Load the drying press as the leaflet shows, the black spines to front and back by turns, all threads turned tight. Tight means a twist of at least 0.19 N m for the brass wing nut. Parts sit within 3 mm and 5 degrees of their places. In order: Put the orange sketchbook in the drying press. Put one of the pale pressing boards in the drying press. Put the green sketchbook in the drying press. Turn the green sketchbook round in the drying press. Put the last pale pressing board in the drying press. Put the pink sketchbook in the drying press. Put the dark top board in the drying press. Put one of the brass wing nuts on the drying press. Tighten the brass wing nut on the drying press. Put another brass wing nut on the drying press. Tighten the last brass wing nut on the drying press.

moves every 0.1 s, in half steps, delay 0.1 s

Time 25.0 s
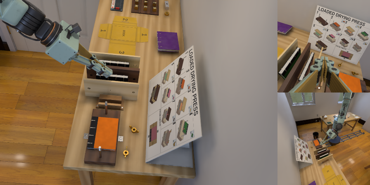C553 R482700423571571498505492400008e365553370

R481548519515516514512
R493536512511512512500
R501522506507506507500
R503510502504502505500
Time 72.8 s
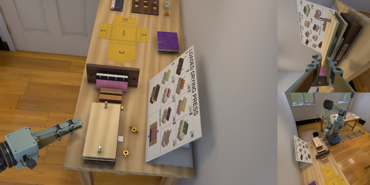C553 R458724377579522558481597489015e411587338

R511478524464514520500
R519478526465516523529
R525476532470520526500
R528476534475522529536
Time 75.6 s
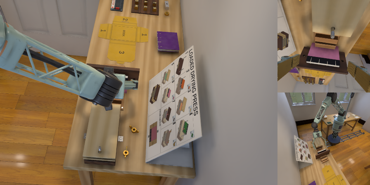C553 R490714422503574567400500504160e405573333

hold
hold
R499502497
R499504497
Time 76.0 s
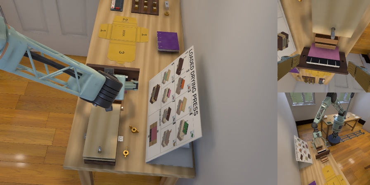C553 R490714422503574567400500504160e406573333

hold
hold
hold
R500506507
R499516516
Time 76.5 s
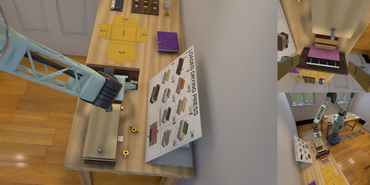C553 R490715422503574567400500504160e406574334

R500530526
R500536533
R502534534
R501530529
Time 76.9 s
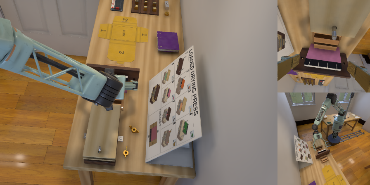C553 R490722429502574567400500504160e408580338

R501518517
R501510510
R500504504
hold
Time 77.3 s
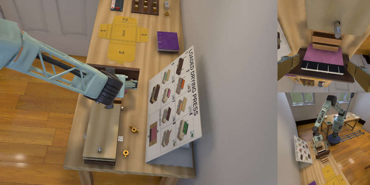C553 R490725431503574567400500504160e408583340

hold
R500500500500500500468
hold
R500500500
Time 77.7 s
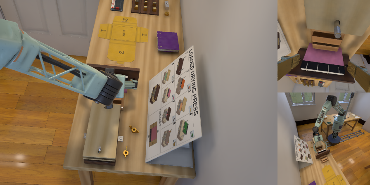C553 R490725432503574567400500504157e408583340

hold
hold
hold
hold
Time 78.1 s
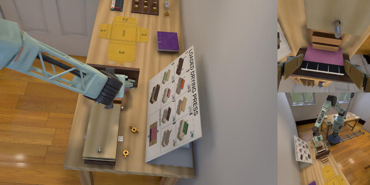C553 R490725431503574567400500504139e408583340

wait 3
R500498500
hold
hold
R500484500
R500464500
R499436494499498494500
R498416492496496488500
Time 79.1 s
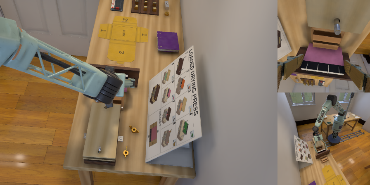C553 R490720431503574567400501504139e406577339

R496412483491494477500
R493424477487490473500
R494440472484488469500
R493452470483488468500
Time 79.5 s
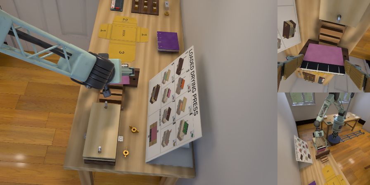C553 R489703428513577563402519498139e394561337

R493458470481488467500
R491462469480488468500
R492466467479486470500
R492468464478486472500
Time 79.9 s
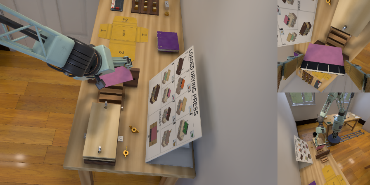C553 R488694421527579555410541485139e384548336

R491472461476486471500
R490476460475486472500
R490482460475486472500
R489486458474486474500
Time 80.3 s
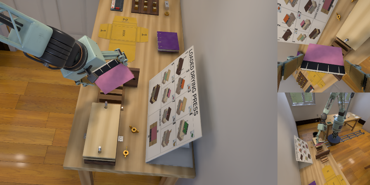C553 R486688413539580545423556468139e375540334

R489490458471486475500
R488496455470486476500
R488504455470486476500
R487508454472486477500
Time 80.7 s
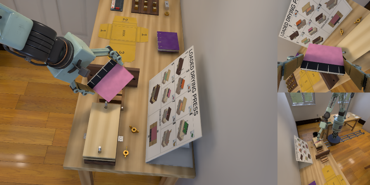C553 R484685404550580534439560448139e368534334

R487514457471484479500
R486524451468484480500
R488520455467486481500
R488528455467488481500
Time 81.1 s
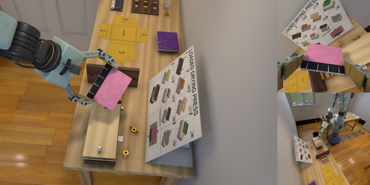C553 R482688395559577524456556429139e365533336

R486532458466486483500
R492530464467484484500
R492534464465484488500
R492534467465486488500
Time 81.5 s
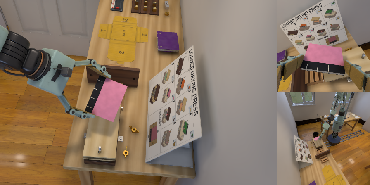C553 R480694386566574513474539412139e366535339

R492538471465486488500
R494540472465484488500
R495548473464484489500
R494554475466486490500
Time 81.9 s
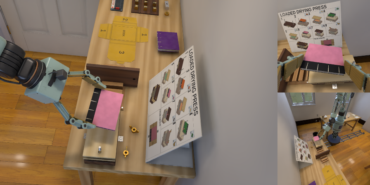C553 R478703379572570503489516402139e370541345

R494560480471488494500
R493560484479492496500
R498546492488496497500
R499526497
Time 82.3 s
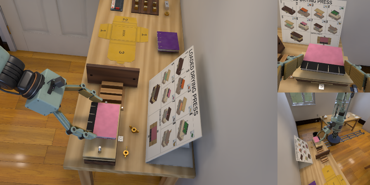C553 R477714376574567497496501400139e376550352

R498510499499500502500
hold
hold
hold
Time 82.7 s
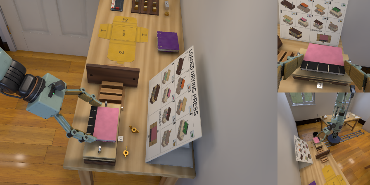C553 R477716376574567497496500400139e377551352

R500508500
R500520500
R500530500
R500532500
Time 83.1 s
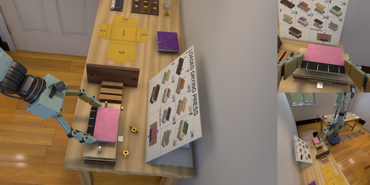C553 R477719376574567497496500400139e379553354

R500524500
R500514500
hold
R500502500500500500515
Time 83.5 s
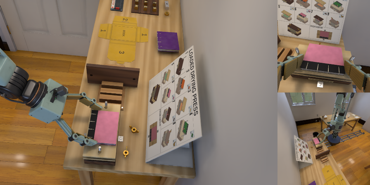C553 R477723376574567497496500400139e380556355

R500500500
hold
hold
hold
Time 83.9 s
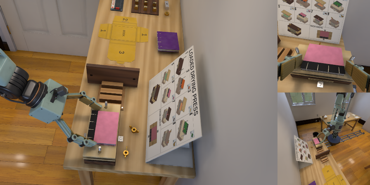C553 R477723376574567497496500400154e380556355

hold
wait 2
R493490500
R485476502
R474458515
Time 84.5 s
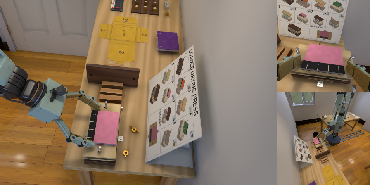C553 R476721376574567497496500400154e379554355

R473450532500500500492
R480454558499500502500
R492464580500502504466
R503476596500502507500
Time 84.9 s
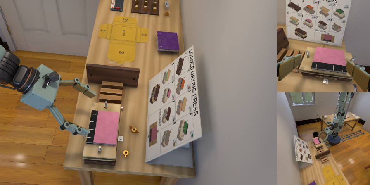C553 R472711390573568496495500400133e370548358

R507482601500500507460
R510486603500498507464
R511488603501498506460
R513488603503498507463
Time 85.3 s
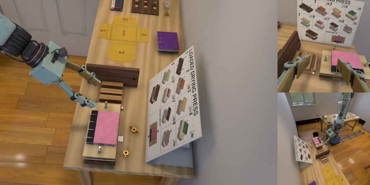C553 R474708409569572496495499400082e365551367

R515490604503498507460
R519492602503498507473
R519498602502498504484
R522500597503498502500
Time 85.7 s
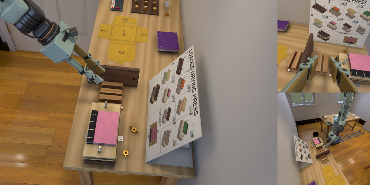C553 R477707432565576496495499400038e365558376

R522506585503498502500
R519506559
R515506533
R510502511
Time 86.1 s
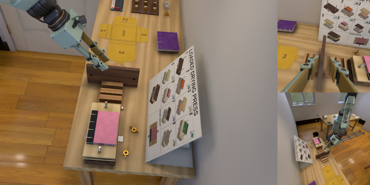C553 R480708446564577496495499400038e366566383

hold
hold
hold
R500502500
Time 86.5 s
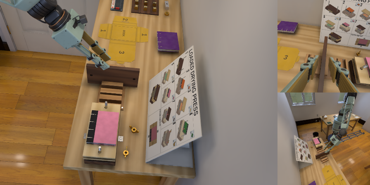C553 R481708446564576497496500400038e366566382

hold
R506508499
R515518498
R526532500
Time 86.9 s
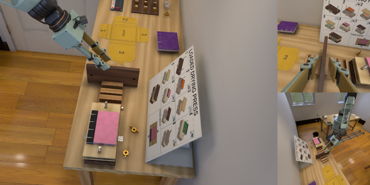C553 R483711446564577497495500400038e368568383

R533540500
R532538499
R522528499500498500500
R512512500
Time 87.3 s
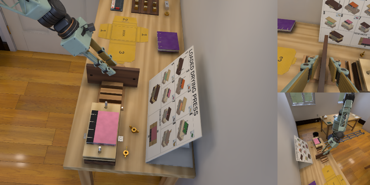C553 R488718446564577497496500400038e373575384

hold
hold
hold
hold
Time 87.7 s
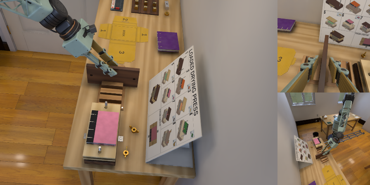C553 R489718446564577498496500400038e373575384

hold
R500500500500500500469
hold
hold
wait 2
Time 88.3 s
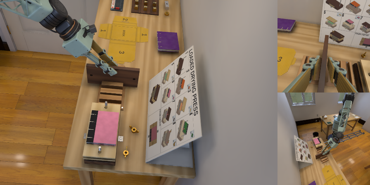C553 R489718446564577498496500400016e373575384

hold
hold
hold
R500486500
R499468497
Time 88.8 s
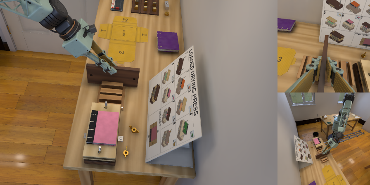C553 R489718446564577498496500400015e373575384

R498440492495496497500
R496424483491492492500
R493424470484486488500
R491436461477478483500
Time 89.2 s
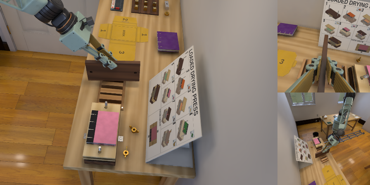C553 R488702441570572498505493400015e368565379

R491454461478478479500
R491462461476480478500
R491466459475480480500
R490468456475478480500
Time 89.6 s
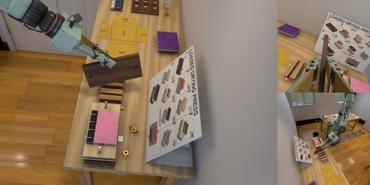C553 R486695434579561500518476404015e364557375

R489470450475478480500
R489472450475478480500
R490476449475480480500
R489480446477480481500
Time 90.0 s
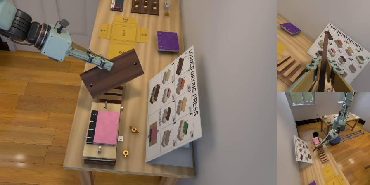C553 R484689421589546507530454416015e363552370

R487484445477480481500
R487484445475478480500
R489492443475478480500
R489498443476480478500
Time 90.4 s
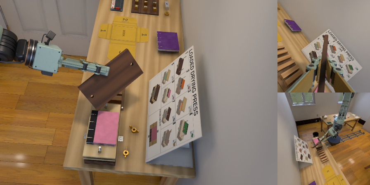C553 R481686411592535515535438430015e366549364

R487504442478480479500
R489508443476478478500
R490510444476478478500
R489516446478478479500
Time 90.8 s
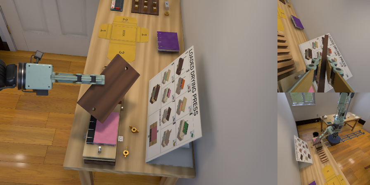C553 R478687399593524526535422448015e375553358

R488520448478478479500
R490524449476478478500
R490528451476478478500
R491532454479476477500
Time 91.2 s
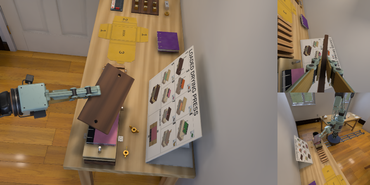C553 R475692388591516539529410469015e388561350

R493536455479476477500
R493540458477476476500
R492548460476476478500
R494558461479476480500
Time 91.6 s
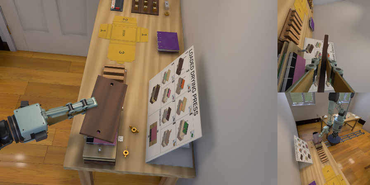C553 R472700380585510552518402489015e405574337

R497564467485480483500
R497562475487486487500
R498546485491494492500
R500526493
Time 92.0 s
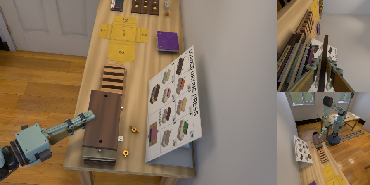C553 R471713374579507561509400500015e417589327

R503510499
R503502499500500500500
hold
R500498500
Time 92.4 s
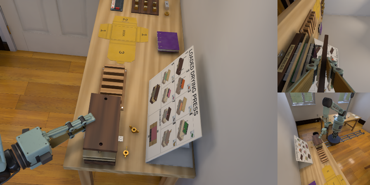C553 R472714374579508561510400500015e417590326

hold
hold
R500504500500502496500
R500508500
R500512500502504497500
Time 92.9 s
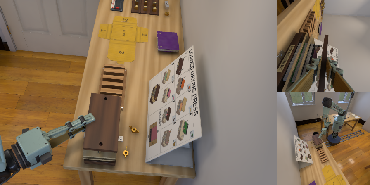C553 R471715374579507560509400500015e418592328

R501514498
R500512500502502497500
R500508500
hold
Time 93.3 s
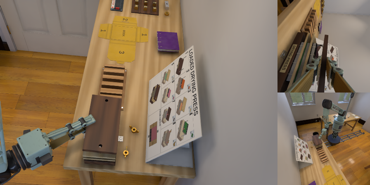C553 R472717374581505559507400499015e419596329

hold
hold
R500498500501500503500
R500496500500498504500
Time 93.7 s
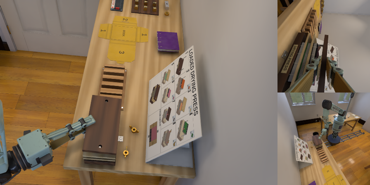C553 R472718374581505559508400498015e419596329

R500494500498498506500
R498494499498500506500
hold
R500500500502500501510
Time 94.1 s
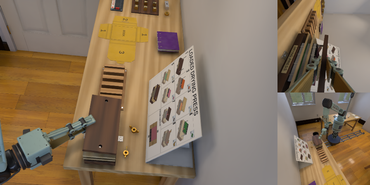C553 R471717374580510559513401499015e417591328

R502500501502500501508
hold
hold
hold
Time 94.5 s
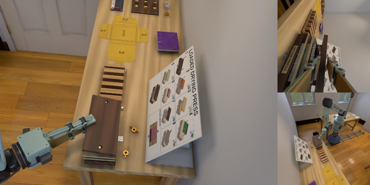C553 R472717374580510559513401498024e417591328

hold
R493500500
R483500501
R478504501
R478510501
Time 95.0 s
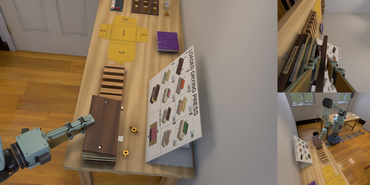C553 R469717374580510559513401498024e417592329

R478514501
R478512501
R478510501
R480510502
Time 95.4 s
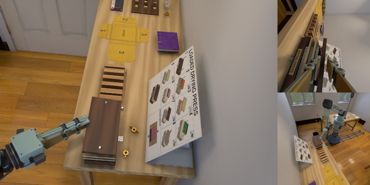C553 R465720374580510559513401499023e418596332

R483502501498500499500
R486490503494498501500
R494470506485498505500
R503456507477498507500
